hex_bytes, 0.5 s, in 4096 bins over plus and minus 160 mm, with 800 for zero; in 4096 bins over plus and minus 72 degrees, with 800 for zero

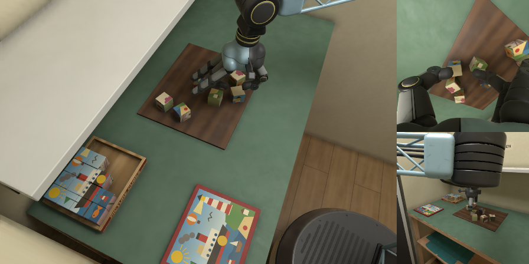R 119 642 571, -5 100 -2, -100 -5 -4, 39, tips 0 -32 157, 30 125 157, 0 30 160, -30 122 159. Camera 738, 1 84 54, 100 -1 0

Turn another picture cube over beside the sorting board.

72071B94C8047F1746BE7800800800800800800800800800800800800
